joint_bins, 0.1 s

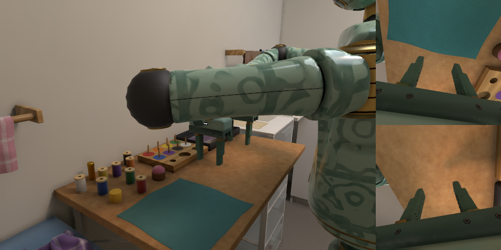R joints 106 22 -104 113 -115 92 -27, 397 -50 962, 0 0 -100, 100 -1 0, 53. L joints 92 42 -90 123 -130 108 135, 393 148 962, 0 -1 -100, 100 -2 0, 54. Torso joints 321. Base. Camera 52 707 1238, 58 -77 -26, -80 -60 -1

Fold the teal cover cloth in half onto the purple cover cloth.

128 128 128 128 128 128 128 124 128 128 128 129 128 128 128 125 128 128 148 128
